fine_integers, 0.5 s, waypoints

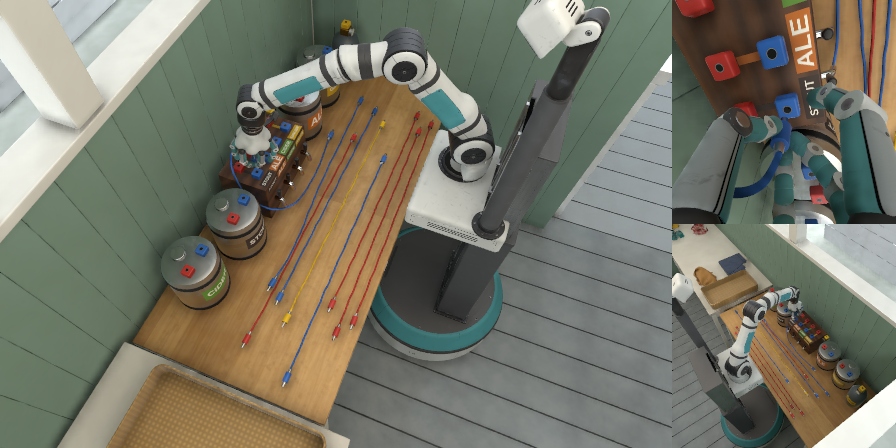R 649 218 249, 11 2 -99, -38 93 -2, 9, tips 0 -17 146, 46 -15 151, 6 8 146, -7 9 146, -52 -17 153. Base. Camera 69 965 1395, 20 -47 -86, -92 -38 0
64919,21792,24895,-5861,29684,28,947,0,-1651,14559,4574,-1462,15067,617,848,14648,-668,900,14596,-5238,-1692,15281,0,0,0

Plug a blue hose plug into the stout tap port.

64860,21908,23348,-5854,29681,23,2494,0,1713,11880,4586,-1457,15062,-1376,-1935,11862,1310,-1696,12008,-5247,-1691,15276,-47,-18,0
